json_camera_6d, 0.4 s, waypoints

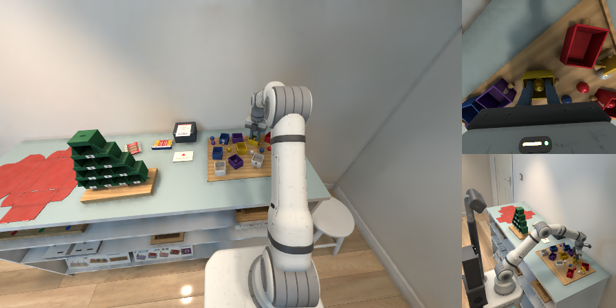R 134 -88 879, 0 72 69, 90 30 -31, 25. Base. Camera 584, 0 -72 -69
{"arm": {"position": [0.134, -0.088, 0.879], "rotation": [0.430, -0.622, 0.655, 0.903, 0.297, -0.311], "gripper": 0.025}, "base": [0.000, 0.000, 0.000]}

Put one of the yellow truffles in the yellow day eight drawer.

{"arm": {"position": [0.134, -0.082, 0.885], "rotation": [0.430, -0.623, 0.654, 0.903, 0.298, -0.310], "gripper": 0.022}, "base": [0.000, 0.000, 0.000]}
